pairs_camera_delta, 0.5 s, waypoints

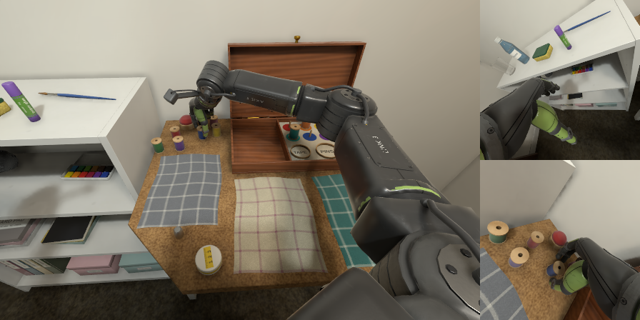R -125 -102 676, -1 72 69, -48 -61 63, 43, tips 15 18 124, 24 76 125, 6 76 125, -10 40 66, -21 39 59. L -462 43 306, 0 73 68, 52 58 -62, 96, tips 15 12 123, 21 -106 124, 4 -106 125, -13 -107 122, -28 -104 102. Base. Head -31 43. Camera 426, 0 -73 -68

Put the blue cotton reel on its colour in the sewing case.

R: position x=+0 y=+1 z=+0 grip=-11 thumb thumb_x=+0 thumb_y=+5 thumb_z=+0 index index_x=+0 index_y=-5 index_z=+0 middle middle_x=+0 middle_y=-6 middle_z=+0 ring ring_x=+0 ring_y=+0 ring_z=+0 little little_x=+0 little_y=+0 little_z=+1 | L: position x=+0 y=+0 z=+0 | base forward=+0 left=+0 turn_left=+0.0
